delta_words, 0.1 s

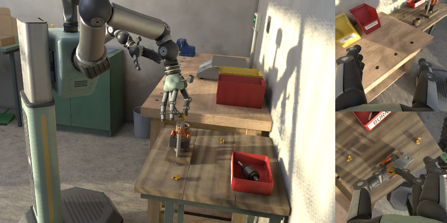R 78 445 1143, 27 92 -28, -70 -1 -71, 15, tips 0 -18 144, 23 78 145, 0 15 146, -23 78 145. L -81 416 1794, 67 48 -56, -72 25 -65, 126, tips 0 76 145, 23 -74 147, 0 -74 147, -23 -74 147. Camera 621, 2 36 93, 100 -5 0

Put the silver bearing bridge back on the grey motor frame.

R down 6 near 1 ccw 2 close 15t500514494i500500500m500477490r500500500 L right 0
